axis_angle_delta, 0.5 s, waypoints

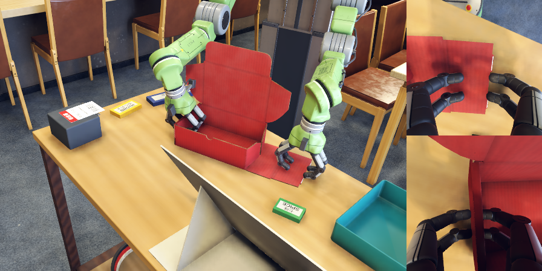R 487 -113 18, -30 12 -95, -1 99 13, 6, tips 18 -11 128, 18 11 127, -18 11 126, -18 -11 126. L 471 244 0, 1 -8 -100, -6 99 -8, 40, tips 19 31 131, 18 -25 129, -18 -25 129, -18 30 130. Base. Camera 1336 440 672, -72 -42 -56, -53 85 4

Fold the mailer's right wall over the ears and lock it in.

right position: -0.2 0.0 -0.8; rotation: 0.41 0.88 0.24 0.8; gripper: 0.0; thumb: 0.1 1.1 -0.7; index: 0.0 -1.7 -1.0; middle: 0.0 -1.5 -0.8; ring: 0.0 1.6 -0.8
left position: 0.0 -0.5 0.8; rotation: -1.00 -0.05 0.00 11.9; gripper: 4.4; thumb: 0.0 0.0 0.1; index: 0.0 -0.3 0.2; middle: 0.0 -0.3 0.2; ring: 0.0 -0.2 0.0
base: 0.0 0.0 0.0
